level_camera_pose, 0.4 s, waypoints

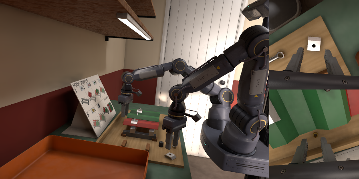R -27 374 1125, 0 100 0, -42 0 -91, 27. L 190 367 760, 0 100 1, -70 0 -71, 44. Base. Camera 439, 2 19 98, 100 -9 0
R493593531500600500458500409027 L547592440500600501430500429044 B500500500

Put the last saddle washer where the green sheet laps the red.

R493594530 L547593440500600500430500428044
